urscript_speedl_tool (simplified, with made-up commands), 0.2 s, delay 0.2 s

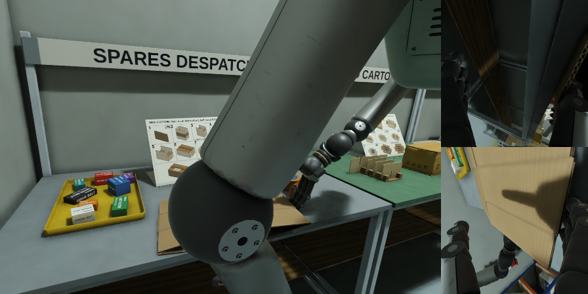R 218 326 722, -75 64 -16, 62 77 14, 126, tips 0 -76 145, 23 75 146, 0 75 146, -23 75 146. L 80 484 577, -10 39 91, -3 -92 39, 126, tips 0 76 145, 23 -74 147, 0 -74 147, -23 -74 147. Base. Camera 1247, 1 25 97, 100 -3 0

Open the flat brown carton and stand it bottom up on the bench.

right: speedl(in_tool([0.000, -0.107, -0.026, -0.21, -0.01, 0.01]), a=5)
right: rq_move(0)
right: set_thumb([0.000, 0.000, 0.000])
right: set_index([0.000, 0.000, 0.000])
right: set_middle([0.000, 0.000, 0.000])
right: set_ring([0.000, 0.000, 0.000])
left: speedl(in_tool([0.000, 0.000, 0.000, 0.00, 0.00, 0.00]), a=5)
left: rq_move(18)
left: set_thumb([0.000, -0.006, 0.002])
left: set_index([0.000, 0.000, 0.000])
left: set_middle([0.000, 0.000, 0.000])
left: set_ring([0.000, 0.000, 0.000])
set_base([0.000, 0.000, 0.00])
